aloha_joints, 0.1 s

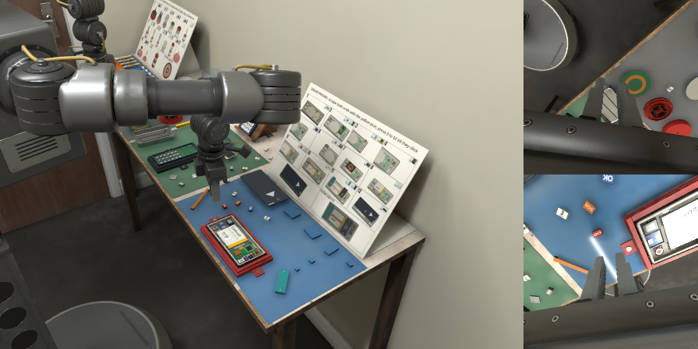R joints 85 35 -111 121 -71 -16 20, 404 -231 66, 0 0 -100, -43 -90 0, 15. L joints 101 52 -115 129 -73 -5 100, 400 330 152, 0 0 -100, 91 42 0, 18. Torso joints 787. Base. Camera -125 -968 797, 55 58 -60, 73 -69 0
[1.766, 0.905, -2.007, 2.256, -1.273, -0.086, 1.746, 0.17, 1.483, 0.602, -1.946, 2.111, -1.236, -0.271, 0.347, 0.14, 0.787, 0.000, 0.000, 0.000]

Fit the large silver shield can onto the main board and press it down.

[1.767, 0.906, -2.006, 2.257, -1.273, -0.085, 1.747, 0.17, 1.505, 0.418, -1.980, 2.111, -1.218, -0.267, 0.624, 0.17, 0.787, 0.000, 0.000, 0.000]
